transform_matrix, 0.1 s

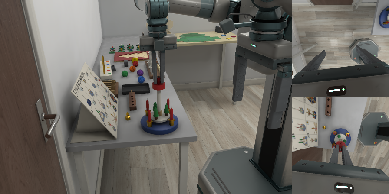R 537 40 202, 0 0 -100, -99 14 0, 13. L 414 442 260, 0 0 -100, 0 -100 0, 128. Base. Camera 766 892 541, -18 -89 -42, -97 22 -4
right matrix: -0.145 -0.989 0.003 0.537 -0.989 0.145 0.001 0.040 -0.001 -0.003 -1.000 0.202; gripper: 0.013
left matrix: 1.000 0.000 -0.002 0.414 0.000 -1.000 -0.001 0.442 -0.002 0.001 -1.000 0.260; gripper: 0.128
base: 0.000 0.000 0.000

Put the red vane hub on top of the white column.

right matrix: -0.145 -0.989 0.004 0.537 -0.989 0.145 -0.002 0.040 0.002 -0.004 -1.000 0.193; gripper: 0.008
left matrix: 1.000 0.000 -0.001 0.414 0.000 -1.000 0.000 0.441 -0.001 0.000 -1.000 0.260
